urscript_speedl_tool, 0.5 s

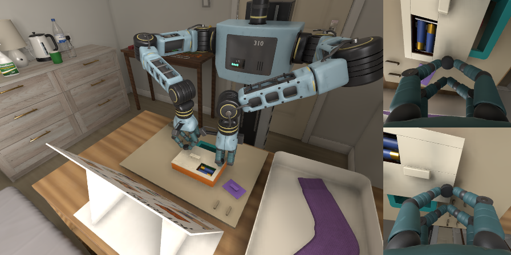R -37 495 577, 3 100 4, -93 1 37, 18, tips 19 -17 130, 19 17 130, -19 6 127, -19 -5 127. L 98 496 475, 3 100 0, 34 -1 94, 18, tips 19 18 131, 19 -17 131, -19 -6 127, -19 6 127. Base. Camera 563, -3 59 81, 100 4 0

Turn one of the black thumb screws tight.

speedl(in_tool([0.019, -0.029, -0.008, 0.38, -0.34, 2.09]), a=5) # right
rq_move(248) # right
set_thumb([0.000, 0.000, 0.000]) # right
set_index([0.000, 0.000, 0.000]) # right
set_middle([0.000, 0.000, 0.000]) # right
set_ring([0.000, 0.000, 0.000]) # right
speedl(in_tool([0.018, -0.032, 0.001, 0.05, 0.00, 2.18]), a=5) # left
rq_move(248) # left
set_thumb([0.000, 0.000, 0.000]) # left
set_index([0.000, 0.000, 0.000]) # left
set_middle([0.000, 0.000, 0.000]) # left
set_ring([0.000, 0.000, 0.000]) # left
set_base([0.000, 0.000, 0.000])
